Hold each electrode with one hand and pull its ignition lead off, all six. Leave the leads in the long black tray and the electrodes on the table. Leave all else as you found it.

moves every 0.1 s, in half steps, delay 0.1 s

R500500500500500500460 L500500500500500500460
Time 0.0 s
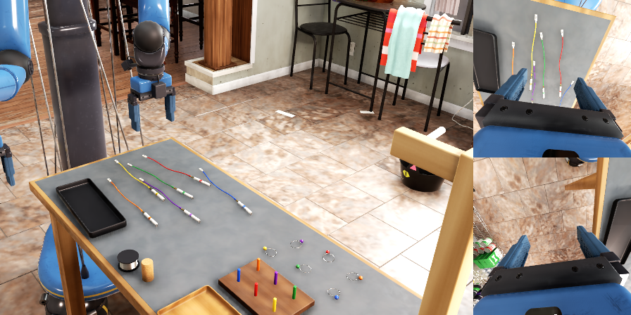C529 R365660494500600501576500565094e356615572 L449647559500600500576500565094e440612635

R508496500499500496460 L501498490499500498460
R523490500499500489460 L503496474495500497460
R543482501499502481500 L508494448488500491460
R566474501500502471460 L513492421483502487460
R581468499497504464460 L516490403479502484462
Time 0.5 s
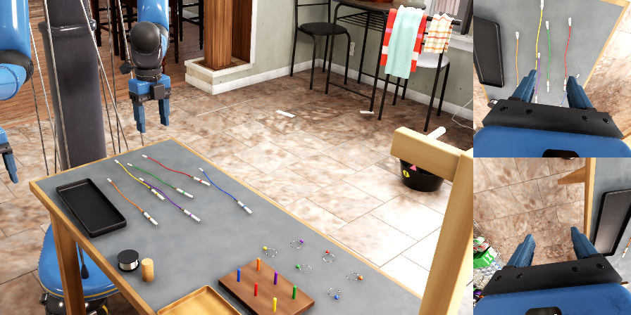C529 R374657494514599500576489564057e357615572 L450646548506599492576500565046e439610629

R589464499498506460463 L517488397478500482500
R591464501501506459500 L517488397478502482500
R591464501501508457500 L518488395476502481500
R591462501501510457500 L516488394476502481500
R591462501503512457500 L515488396476502483500
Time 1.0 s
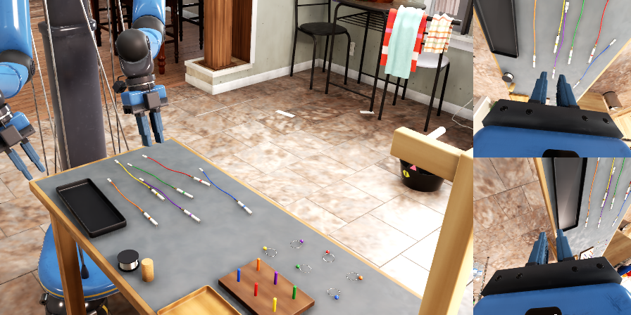C529 R399647495550587497571461559020e358616573 L455644519523593473577500564022e438600615

R591464501505514458500 L515488396476502483500
R591464501507514456500 L517488399478502482500
R589464501511514457500 L513490419481502485500
R585466500513512460500 L509492442486500490500
R568472500511510466500 L504496468491500494500
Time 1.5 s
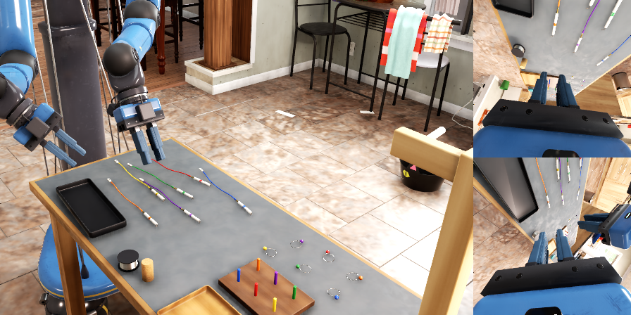C529 R424637495578562496557432546020e360616574 L459641496535583457578500563022e437586601

R547480502509508475500 L501496488
R526490503506506487500
R510496501
hold
hold
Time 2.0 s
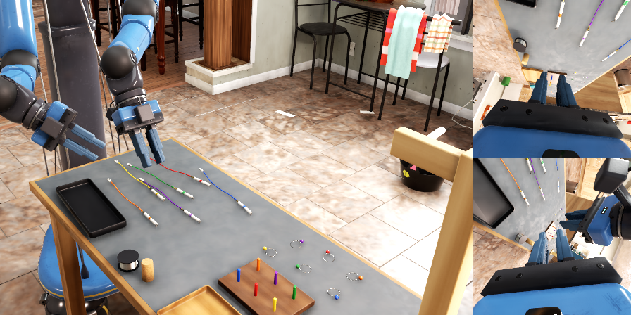C529 R431635495585553495550423540020e361616575 L460641494536582456578500563022e437584600

hold
R499504502 L500504500
R499514502e500516500 L499514502e499518502
R500528500e500532500 L499528502e499536502
R500542500e500542500 L500542500e499544502
R500550500e499542502 L501550498e500540500
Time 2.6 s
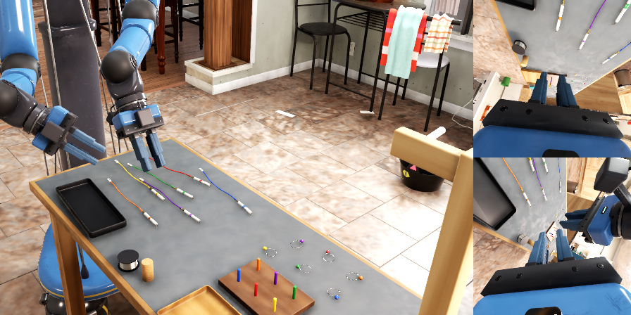C529 R431641495585553495550424540020e361622575 L460647494536582455578500563022e437590600

R500554500e499542502 L500554500e500540500
R500544500e500540500 L500544500e500540500
R499538502e500540500 L498536499e500542500
R499538502e500542500 L500538500e500542500
R500540500e500542500 L499542502e499544502
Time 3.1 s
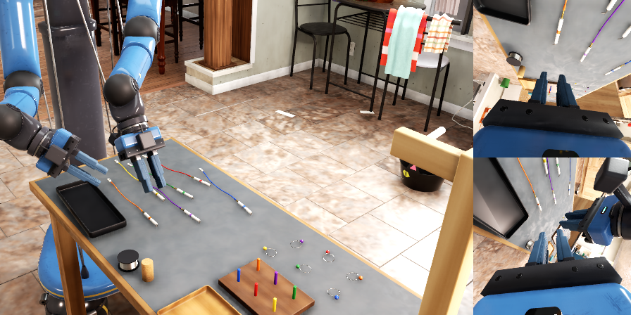C529 R431653495585553495550423540020e360634575 L460659494536582455578500563022e437602600

R500540500e500540500 L500542500e499542502
R500540500e500540500 L500538500e500542500
R500536500e500540500 L500536500e499542502
R500528500e501540498 L500528500e501544502
R500514500e501526498 L500514500e499530502
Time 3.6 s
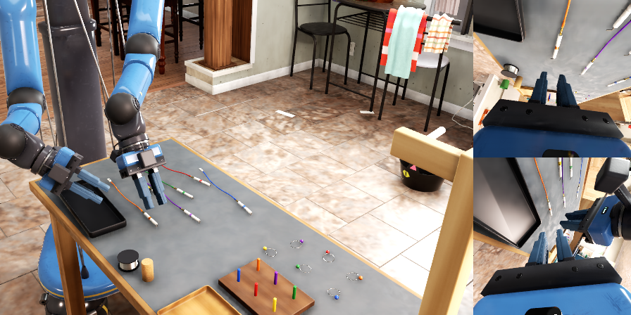C529 R431664495585553495550423540020e361645575 L460670494536582456578500563022e437613600

Re500508500 Le499510502
hold
L499502502
hold
hold
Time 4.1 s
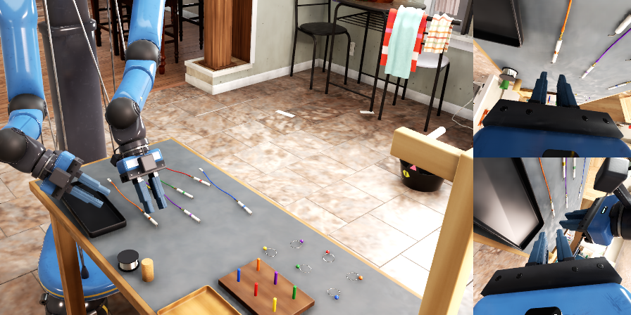C529 R431665495585553495550424540020e361646575 L460671494536582456578500563022e437615600

L500504500
L500512500
R499500502 L500522500
L498534499
L498534499500502500500
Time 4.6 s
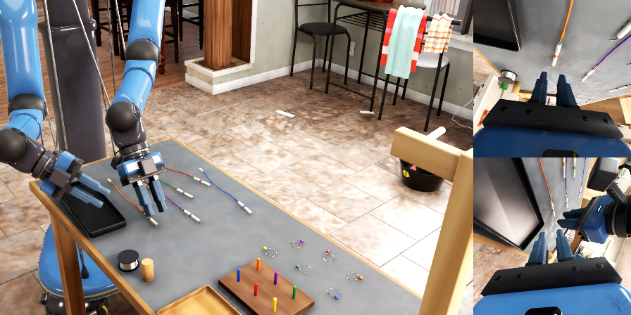C529 R431665495585553495550423540020e360646575 L460676494536582456578500563022e437613599

L498524499
L499514502
hold
hold
L500500500500500500478
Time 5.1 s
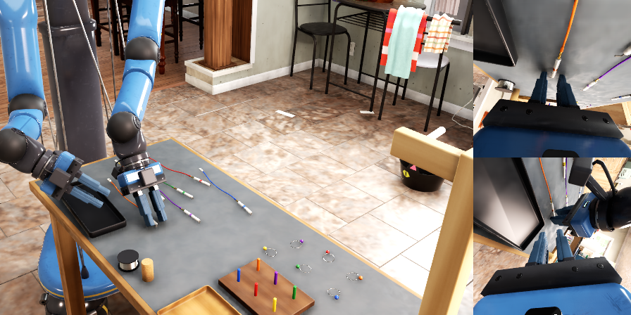C529 R431665495585553495550423540020e360646575 L459679494536582455578500562022e437612598

hold
hold
hold
hold
hold
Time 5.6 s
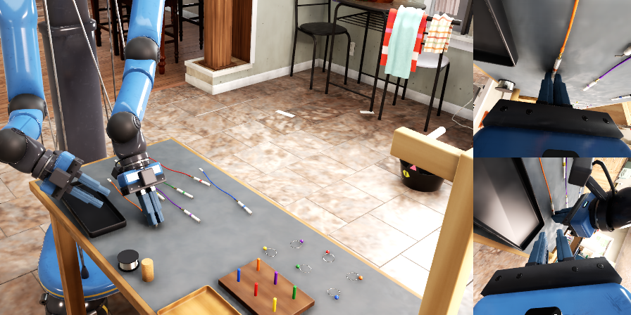C529 R431665495585553495550423540020e360646575 L459680494536582455578500562006e437612598

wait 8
L500498500
L500492500498500501500
L500488500497500505500
L501488502494500509500
L502486501488500513500
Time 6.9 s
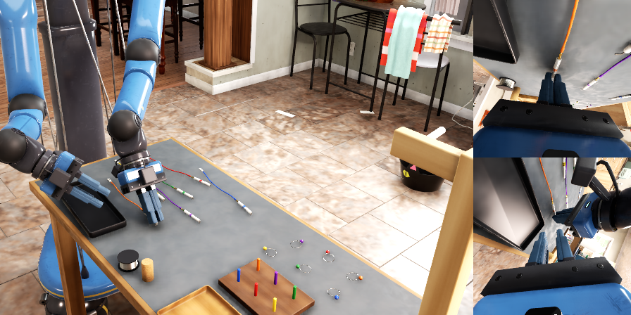C529 R431665495585553495550423540020e360646575 L459677494533582453578504562006e437615600

L502488501485500519500
L502488501484500521500
L499490502481500524500
R502500501 L500490500479500525500
R513502506 L502490501481500524500
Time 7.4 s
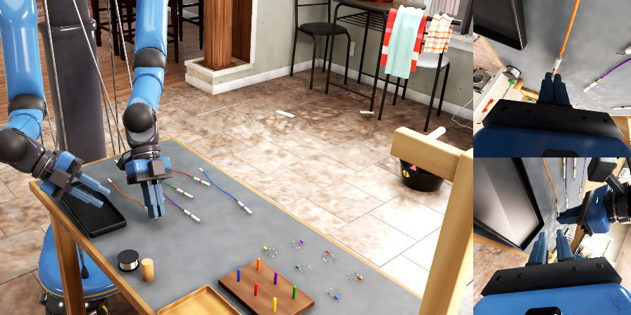C529 R431665495585553495550423540020e361646575 L460675494518579441575527560006e442625609

R527504514 L502492501484500523500
R546510523 L501496502485500519500
R555512525 L502496501488500513500
R546510521 L500498500494500509500
R529506514 L500498500495500505500
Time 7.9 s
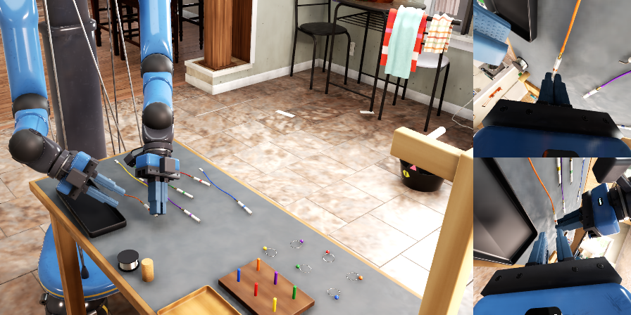C529 R441667500585553495550424540020e363647577 L460673494505572431569548555006e444629614

R512502507 L499500502497500503500
R503500503
hold
hold
hold
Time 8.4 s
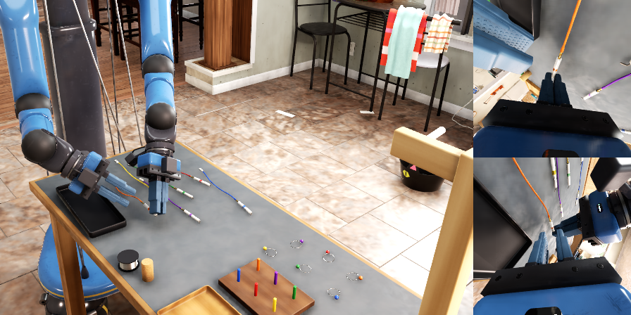C529 R444668501585553495550423540020e363647578 L460673495504571430567550554006e445630615

hold
hold
hold
R505504503
R510512509
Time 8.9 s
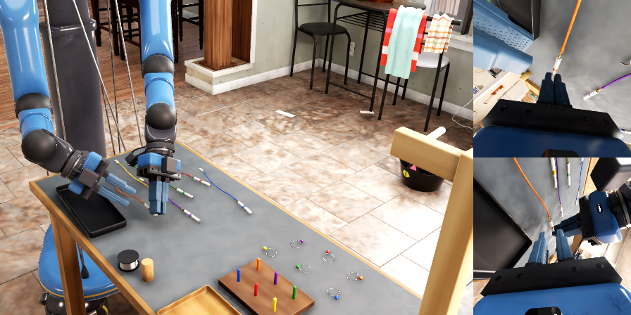C529 R444668501585553495550423540020e364647578 L460673495504571430568550554006e445630615

R518520517
R523524523
R522522518
R513514512
R507506506
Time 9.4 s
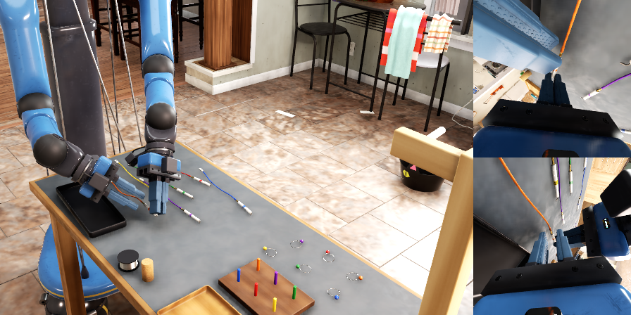C529 R450674506585553495550424540020e364647581 L460673495504571430567550554006e445630615

hold
hold
R500498500500500500480
hold
hold
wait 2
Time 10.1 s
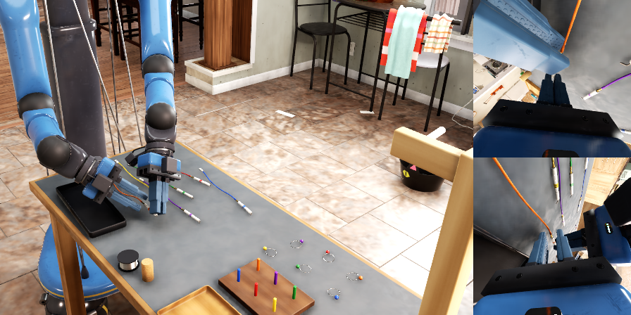C529 R450674506585553495550424540015e364647581 L460673495504571430567550554006e445630615

hold
R499500502
R497500503
R495500505
R491498510 L501498498
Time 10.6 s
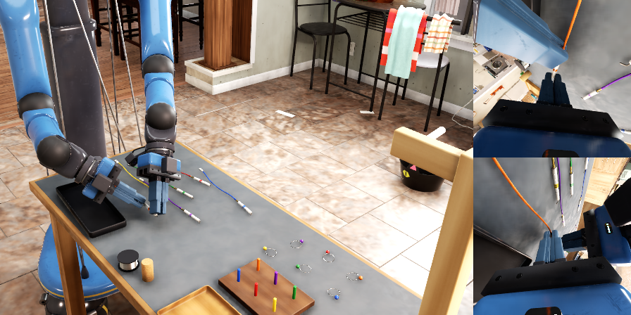C529 R450674506585553494550424540003e364648581 L460673495503571430567550554006e445630615

R487498517500500500500
R484500523
R480500530
R477500531
R481500526
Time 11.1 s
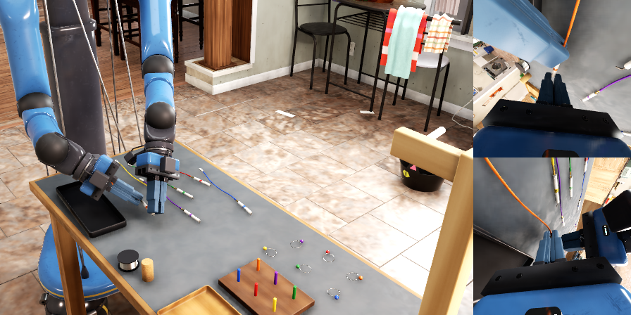C529 R446674511585553494551424540003e361649586 L460673495503571430567550554006e445630615

R491498512
hold
hold
R495484497
R487466494
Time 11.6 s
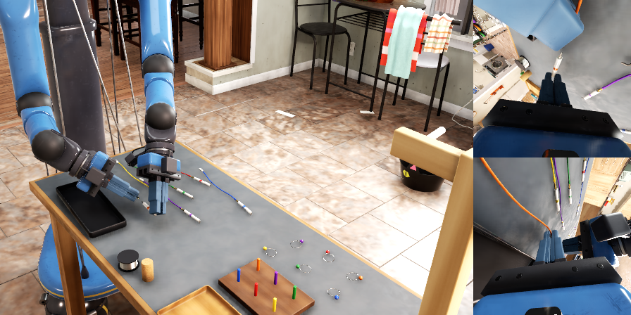C529 R445673512585553495550424540003e360649588 L460673494504571430568550554006e445629615

R477440492 L499500502501500498500
R469418492 L499500502503500495500
R464408505 L498502499506500491500
R459410522 L498502499512500487500
R451426545 L500502500515500483500
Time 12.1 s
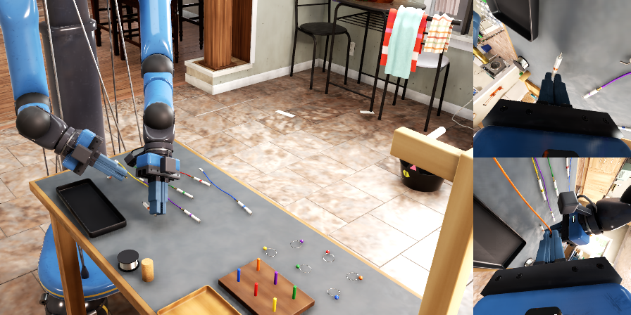C529 R437653512585553494551424540003e359649586 L460674494507573432570545556006e443628613

R447438560 L500502500516500479500
R451434551 L498506499519500476500
R461430531500500500500 L498508499519500474500
R467448506499500504500 L500510500519500474500
R470470488497500505500 L498512499518500478500
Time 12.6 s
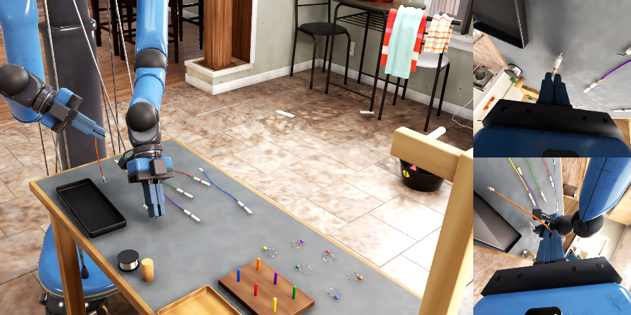C529 R424635523584553493551424540003e357650589 L460676494524580445577519561006e439620605

R470484482497502505500 L499510498515500481500
R468494481497502505500 L500510500512500485500
R468498481495502505500 L499512502507500489500
R470502482497502505500 L498512501503500495500
R477510486497502505500
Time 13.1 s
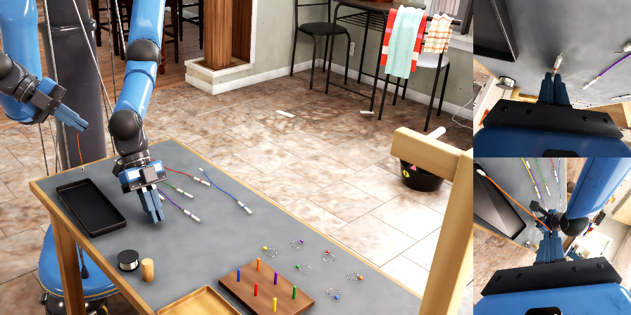C529 R415632517581557490556429543003e356649584 L459679494535582455578501562006e437613598

R485522486 L500502500500500500516
R499540481
R511556474499500502500
R526558457
R537552439
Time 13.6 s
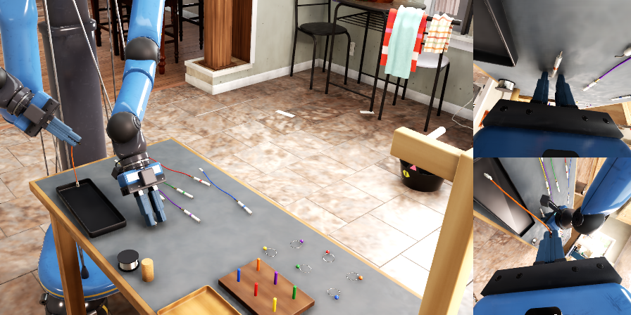C529 R414642511580559489557430543003e356649585 L459680494536582455578500562022e437612598

R541552432
R538558436 L500496500
R534568443 L502486501
R529576448 L506474502
R523578459 L527462507500496500500
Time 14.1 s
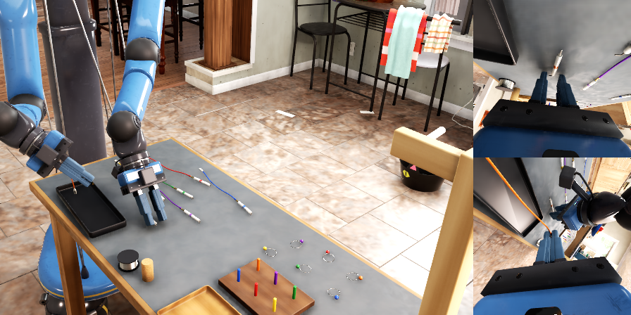C529 R425659494580559489557430543003e360646575 L460678494536582455578500562022e437614599

R517574469 L551456511500492500500
R511558482 L571472515500490500500
R507538489500502500510 L576492516500488500500
R503520497500502500509 L560500514500490500500
R500506500 L537498508500494500500
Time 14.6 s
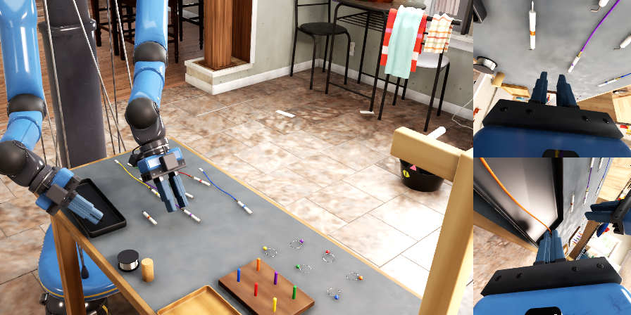C529 R428675488580559489557430543003e361645573 L475671498539582458573500568022e444616602

L515498504
L504498501
hold
hold
hold
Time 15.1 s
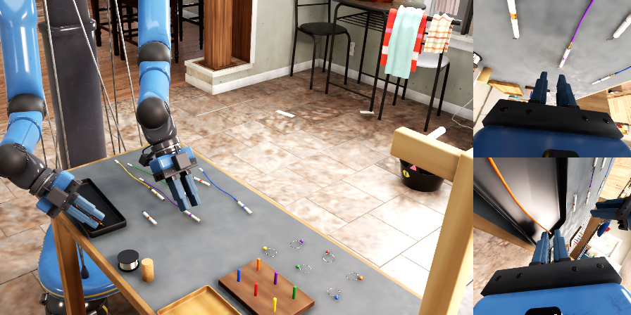C529 R428676488580559488557430543012e361645573 L479671498540582459572500570022e445616602

hold
hold
hold
hold
hold
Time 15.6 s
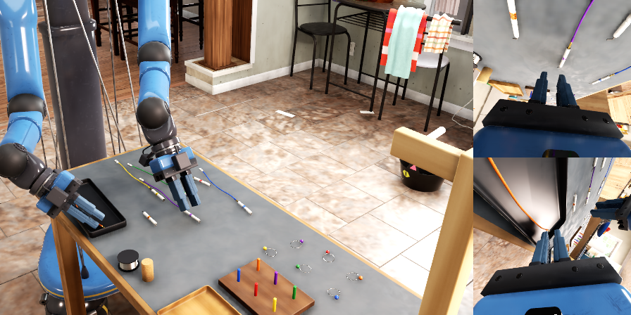C529 R428676488580559488557430543012e361645573 L479671498540582459572500570022e445616602

hold
hold
hold
hold
hold
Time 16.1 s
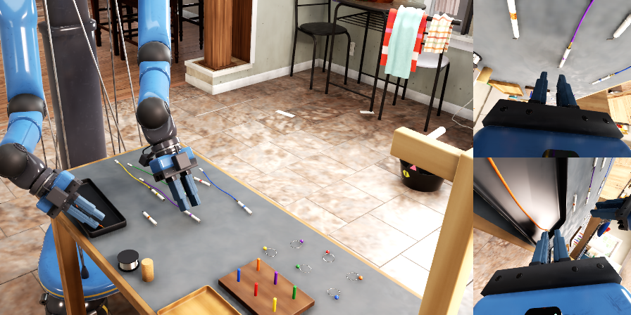C529 R428676488580559488557430543012e361645573 L479671498540582459572500570022e445616602

hold
hold
hold
hold
hold
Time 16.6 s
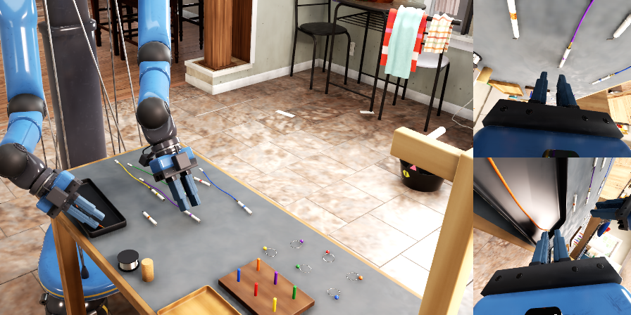C529 R428676488580559488557430543012e361645573 L479671498540582459572500570022e445616602

hold
hold
hold
hold
hold
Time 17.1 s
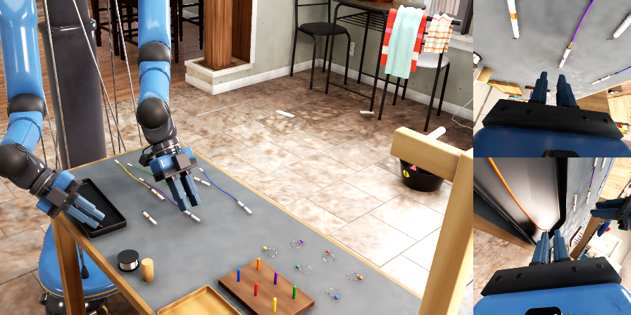C529 R428676488580559488557430543012e361645573 L479671498540582459572500570022e445616602

hold
hold
hold
hold
hold
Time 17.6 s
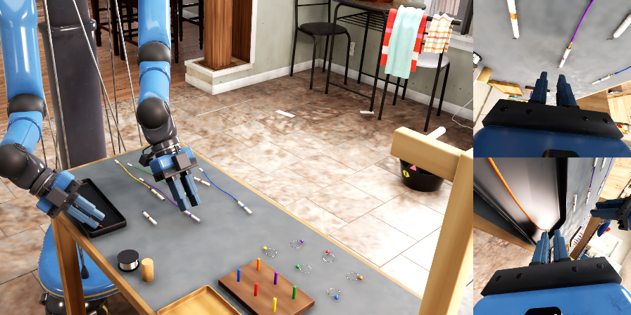C529 R428676488580559488557430543012e361645573 L479671498540582459572500570022e445616602

hold
hold
hold
hold
hold
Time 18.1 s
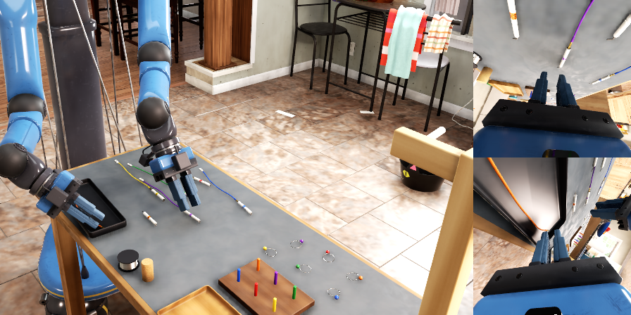C529 R428676488580559488557430543012e361645573 L479671498540582459572500570022e445616602

hold
hold
hold
hold
hold
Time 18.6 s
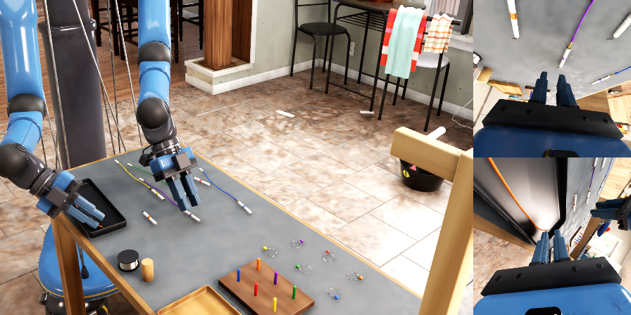C529 R428676488580559488557430543012e361645573 L479671498540582459572500570022e445616602

hold
hold
hold
hold
hold
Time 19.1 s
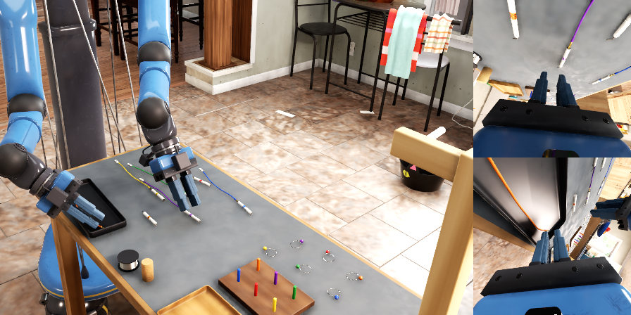C529 R428676488580559488557430543012e361645573 L479671498540582459572500570022e445616602

hold
hold
hold
hold
hold
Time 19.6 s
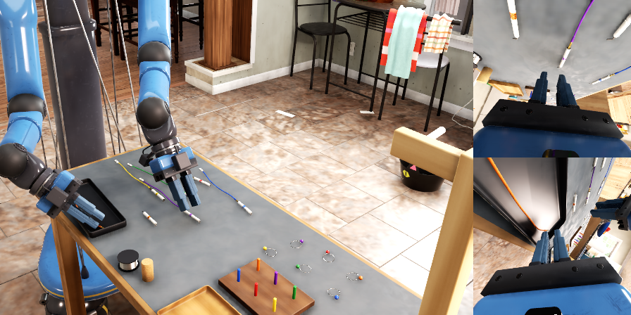C529 R428676488580559488557430543012e361645573 L479671498540582459572500570022e445616602

hold
hold
hold
hold
hold
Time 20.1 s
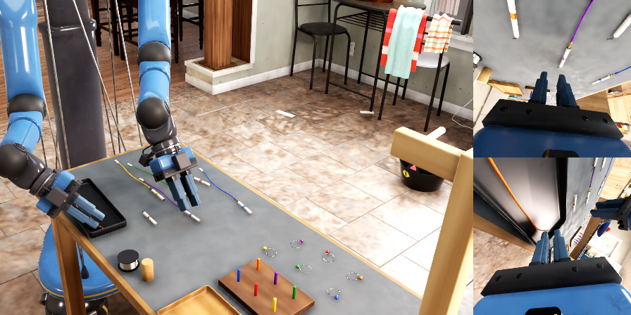C529 R428676488580559488557430543012e361645573 L479671498540582459572500570022e445616602

hold
hold
hold
hold
hold
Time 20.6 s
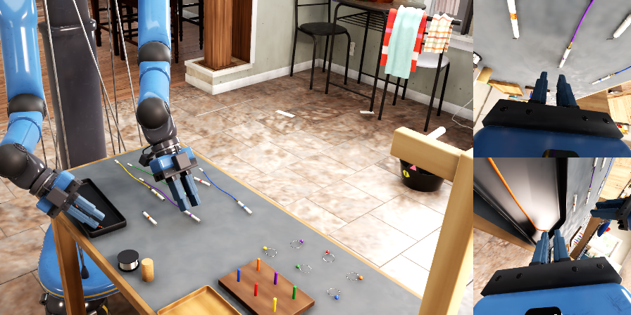C529 R428676488580559488557430543012e361645573 L479671498540582459572500570022e445616602

hold
hold
hold
hold
hold
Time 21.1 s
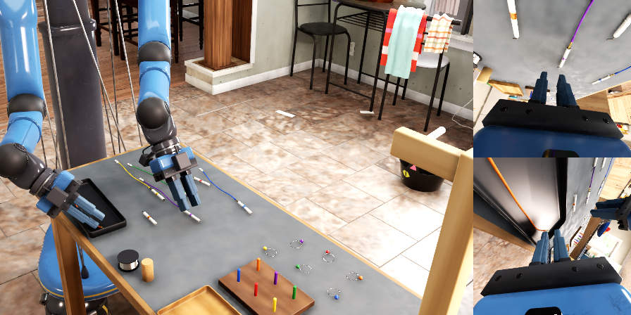C529 R428676488580559488557430543012e361645573 L479671498540582459572500570022e445616602

hold
hold
hold
hold
hold
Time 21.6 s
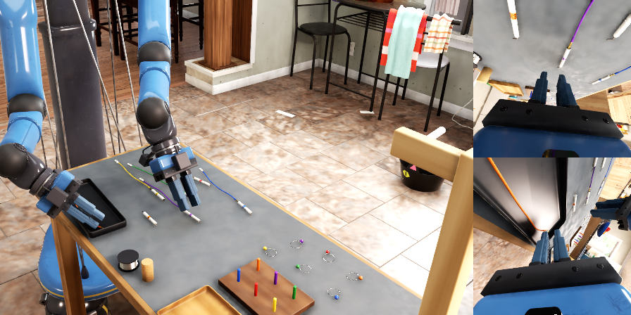C529 R428676488580559488557430543012e361645573 L479671498540582459572500570022e445616602

hold
hold
hold
R500492500 L510504503
R500486500 L517510505
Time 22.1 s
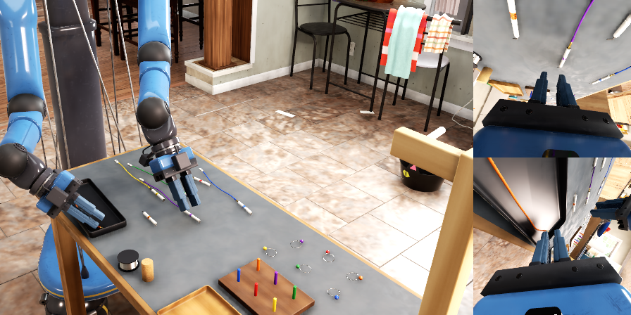C529 R428675488580559488557430543012e361645573 L479671498540582459572500570022e445616602

R500484500 L522526504
R500484500500500500508 L522536504
R504482501 L514534502
R509480505 L504524501500500500478
R512476507500498500500 L499512502
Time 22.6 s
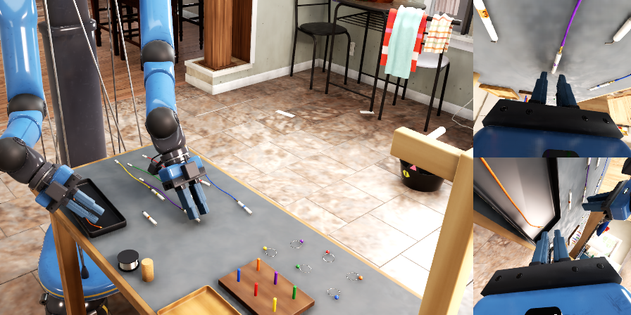C529 R429670488580559488557430543020e361645572 L484679499540582459572500570022e447614600

R516474509
R519472507501498498500
R520474510
R528486512501496498500
R536498514502496499500
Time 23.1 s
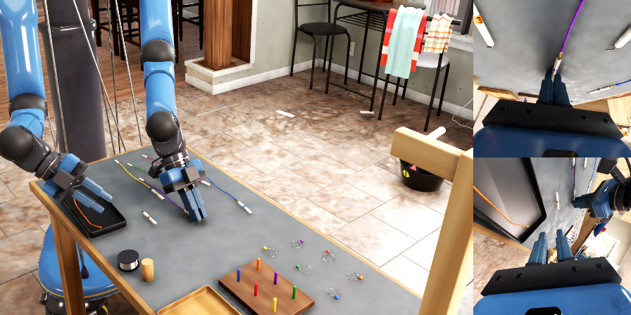C529 R434664491581558490556430543020e363645572 L484680499540582459572500570006e447614601

R537502516503496497500
R537502516
R537502516501496498500
R537502516502496499500 L500498500
R535504516503496497500 L500494500499500502500
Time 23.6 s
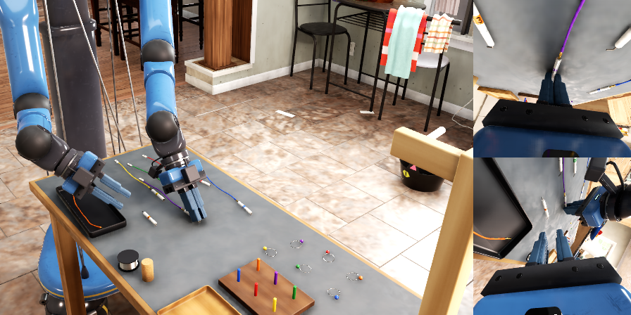C529 R444665495582557494553428544020e366644572 L484680499540582459572500570006e447614601

R537504516 L500488500497500503500
R537504516501496498500 L502486501492500506500
R537502516501496498500 L502486501489500511500
R535502516503496497500 L500486500485500517500
R535504516 L499488502482500520500
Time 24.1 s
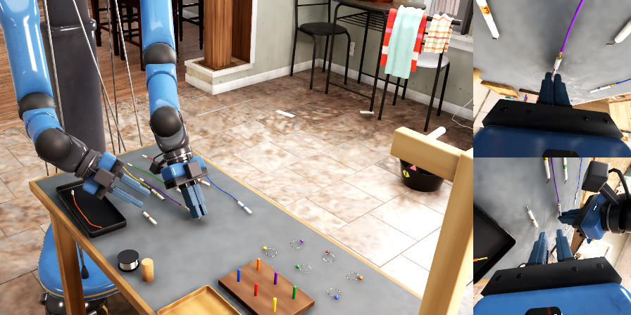C529 R455666499583555498550426545020e370644571 L484676499534582453571510569006e449620605

R536502514501498498500 L501490502480500522500
R534502513501496498500 L500490500477502523500
R527502514 L502490501477500523500
R524502511502498499500 L501492502480500520500
R518502509 L499496502483500516500
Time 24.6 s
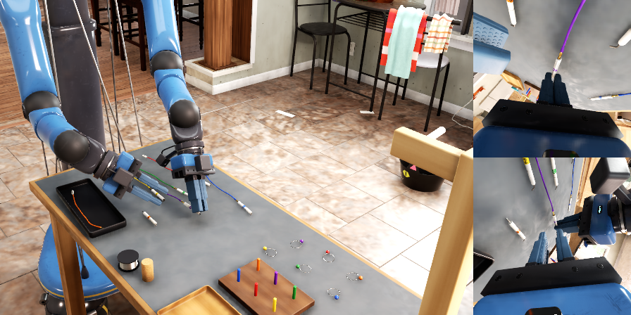C529 R464667503584554501548424545020e373643571 L484674500518576438566538565006e452627614

R515500506501498498500 L498496499486500513500
R513500506 L500498500491500510500
R511500505 L500498500494500507500
hold
R502500501
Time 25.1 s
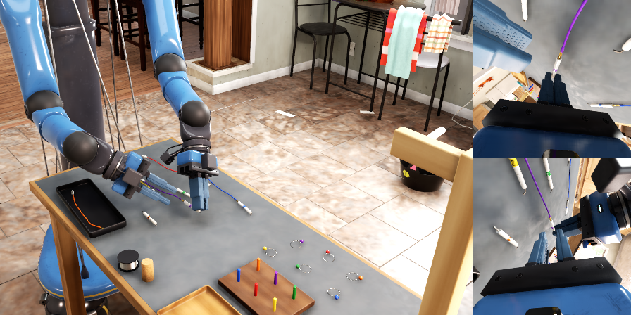C529 R468668505585553502546424545020e374642570 L484673500510571430562550560006e453629617

hold
hold
hold
hold
hold
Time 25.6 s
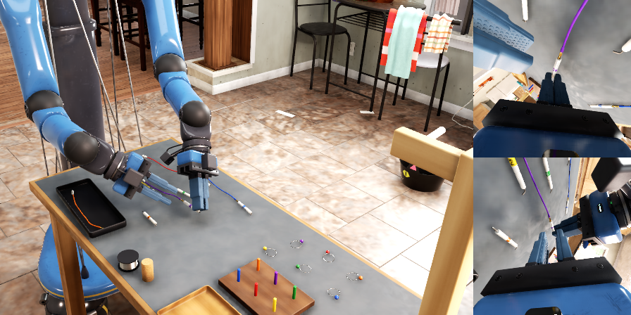C529 R468668505585553502546424545020e374642570 L484673500511571430562550560006e453629617

hold
hold
hold
R505504505
R510510511
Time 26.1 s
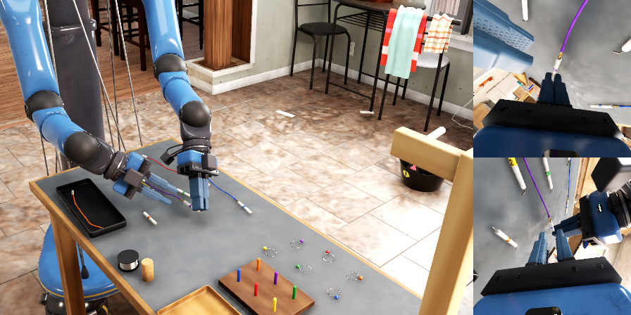C529 R468668505585553502546424545020e374642571 L484673500511571430562550560006e453629617

R516520519
R521526522
R518522519
R511514513
R504506507
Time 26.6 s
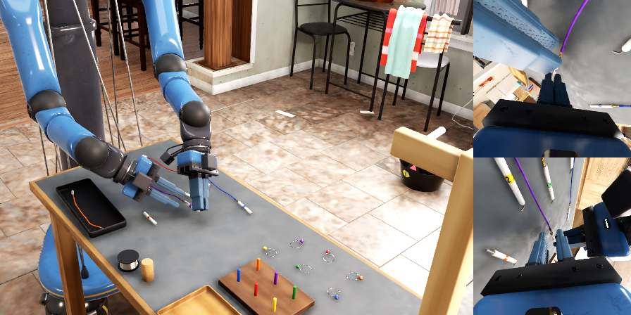C529 R472673509585553502546424545020e375643573 L484673500511571430562550560006e453629617

R501502502
hold
R500500500500500500480
hold
hold
hold
